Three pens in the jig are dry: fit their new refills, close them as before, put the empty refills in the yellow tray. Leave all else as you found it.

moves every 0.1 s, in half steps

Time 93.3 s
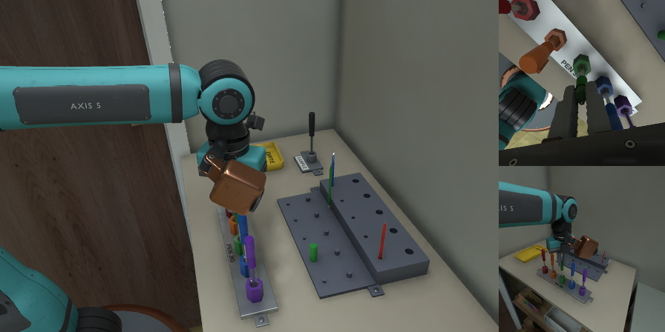C534 R485617392499600500597500478011

R497496500500348500500
R497496500502346499500
R497496500502344499500
R497498500502344499500
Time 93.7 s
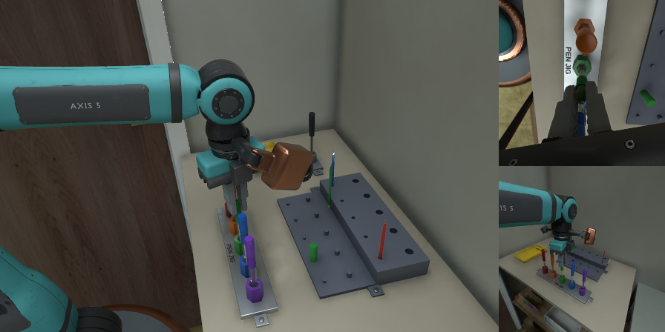C534 R485617392500600500583500556011

R497498500500344500500
R497498500500344500500
R497498500500344500500
R497498500501346502500
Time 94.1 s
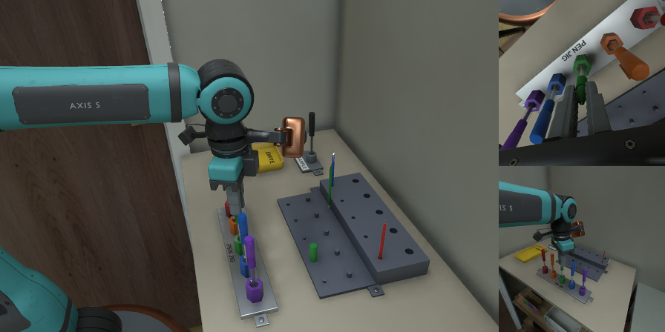C534 R485617392500600499513501599011

R497498500501346502500
R497498500501346502500
R497498500501344502500
R497498500501344502500
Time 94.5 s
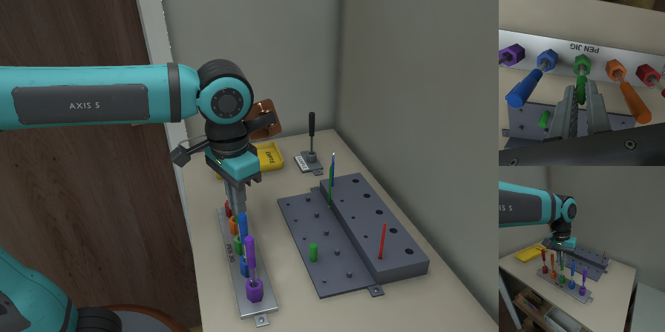C534 R485617392500600499436501577011

R497498500501344502500
R497498500501346502500
R497498500500346500500
R497498500500346500500
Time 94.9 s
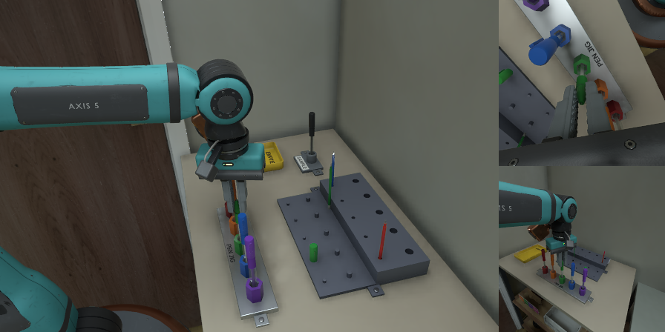C534 R485617392501600500400501505011

R497498500500344500500
R497498500498344501500
R497498500498344501500
R497498500498344501500
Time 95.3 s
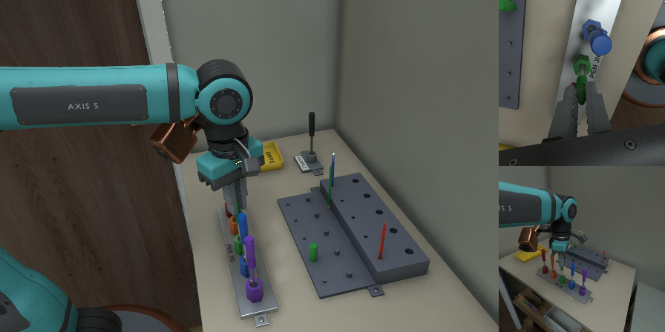C534 R485617392501600500430501429011

R497498500498350501500
R497498500498372501500
R497498500498400501508
R497498500500438500500
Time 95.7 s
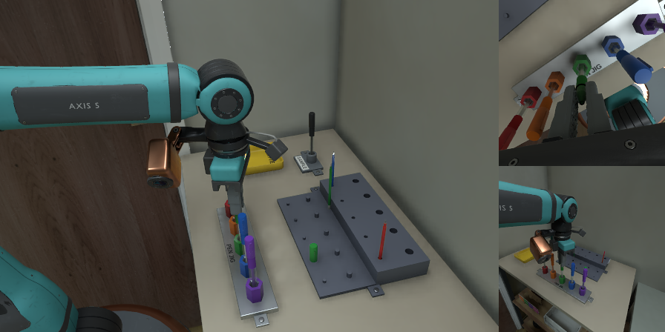C534 R485617392500600500490500401019

hold
hold
hold
hold
hold
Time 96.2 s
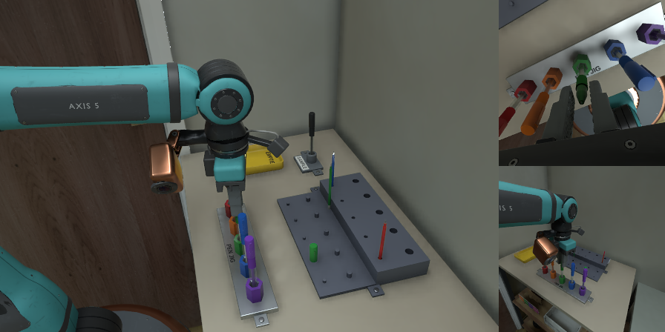C534 R485617392500600501498501400019

R499498498500528500500
R499498498500560500500
R499498498500600500500
R497498500500628500500
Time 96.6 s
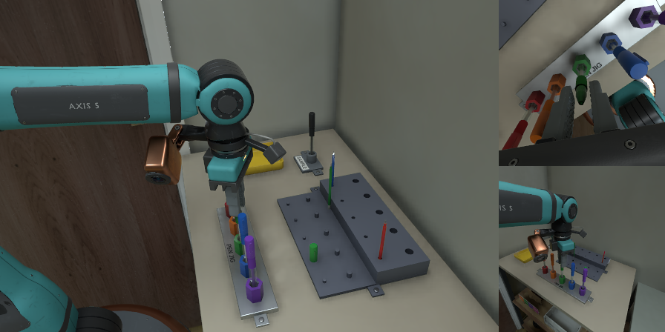C534 R485617392500600500467500406019

R498498501500644500500
R498498501500652500500
R498498501500654500500
R497498500500654500500
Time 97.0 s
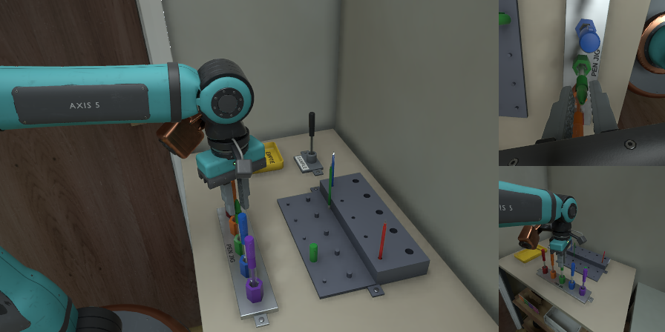C534 R485617392500600500414500449019

R497498500500654500500
R497498500502654499500
R499498498502656499500
R499498498502656499500
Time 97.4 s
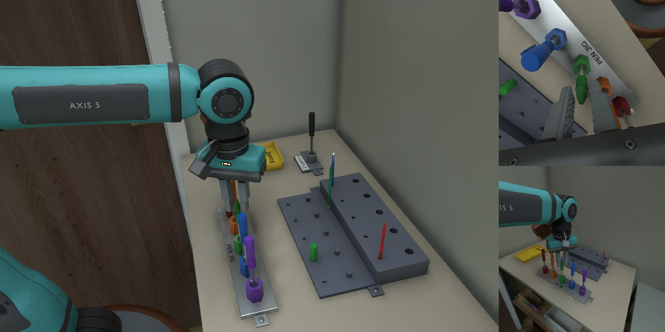C534 R485617392500600500408500539019

R497498500500656500500
R497498500500654500500
R497498500499654498500
R497498500499654498500
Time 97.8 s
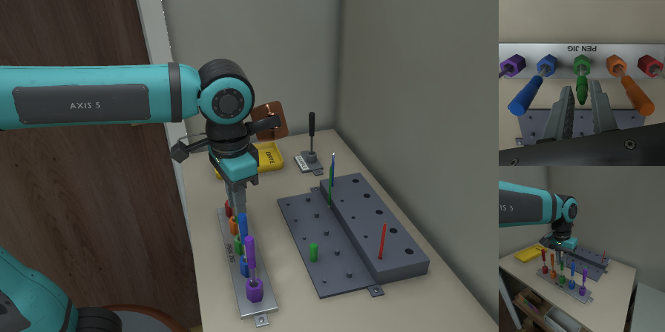C534 R485617392500600500467500594019

R497498500499654498500
R497498500500654500500
R497498500500656500500
R498498501500656500500
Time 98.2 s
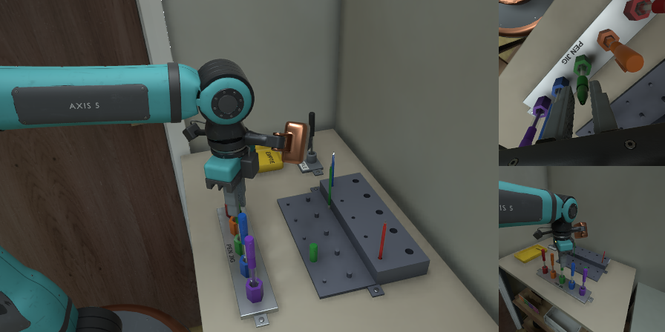C534 R485617392500600500548500588019

R498498501499656498500
R498498501497654500500
R499498498498654501500
R499498498500654500500
